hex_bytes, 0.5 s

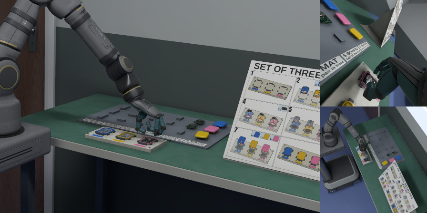R -3 479 1501, 0 100 0, 89 0 -46, 16, tips 14 18 90, 14 58 91, 5 37 62. Base. Camera 503, 1 25 97, 100 -6 0

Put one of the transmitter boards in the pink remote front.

80C7FD89B8148167DCCD77FE80D7FC801818801800800800800800800
